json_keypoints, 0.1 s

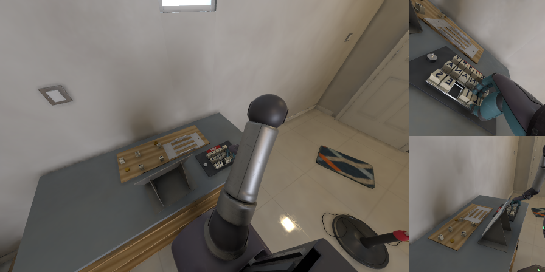R 387 -312 790, 14 1 -99, 99 2 14, 18, tips 15 30 124, 23 63 125, 7 62 126, -10 43 56, -22 42 51. Base. Head -31 44. Camera 12 110 1517, 61 -36 -70, -51 -86 0
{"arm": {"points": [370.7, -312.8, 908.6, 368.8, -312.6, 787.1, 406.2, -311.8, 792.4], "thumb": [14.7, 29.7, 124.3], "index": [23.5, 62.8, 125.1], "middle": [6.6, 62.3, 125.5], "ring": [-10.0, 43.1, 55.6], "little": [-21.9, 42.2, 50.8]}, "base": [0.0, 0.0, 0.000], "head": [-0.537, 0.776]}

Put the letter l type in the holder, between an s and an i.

{"arm": {"points": [370.6, -312.9, 913.9, 367.7, -312.7, 792.3, 407.1, -311.8, 797.8], "thumb": [14.7, 27.7, 124.3], "index": [23.5, 64.8, 125.1], "middle": [6.6, 64.3, 125.5], "ring": [-10.3, 42.5, 55.9], "little": [-21.4, 41.8, 51.0]}, "base": [0.0, 0.1, 0.000]}
